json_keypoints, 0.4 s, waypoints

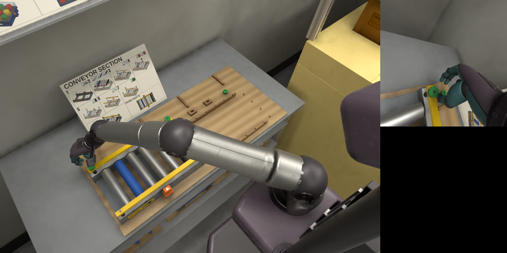R 658 448 136, 0 0 -100, 63 77 0, 31, tips 14 25 124, 24 71 125, 6 71 125, -10 40 66, -21 39 60. Base. Camera 8 420 1130, 44 -33 -83, -61 -79 -1
{"arm": {"points": [657.8, 447.2, 256.5, 641.7, 427.9, 136.4, 674.0, 467.4, 136.6], "thumb": [13.6, 24.9, 123.7], "index": [24.0, 71.0, 125.3], "middle": [6.0, 70.9, 124.9], "ring": [-9.7, 40.3, 65.9], "little": [-21.0, 38.8, 59.8]}, "base": [0.0, 0.0, 0.000]}

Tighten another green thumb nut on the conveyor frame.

{"arm": {"points": [630.1, 441.0, 256.1, 613.3, 420.7, 136.1, 646.6, 461.5, 136.1], "thumb": [16.1, 21.7, 125.0], "index": [23.8, 70.3, 125.3], "middle": [6.0, 70.8, 124.9], "ring": [-9.7, 40.4, 65.0], "little": [-20.7, 38.7, 59.8]}, "base": [-0.2, 0.0, 0.001]}
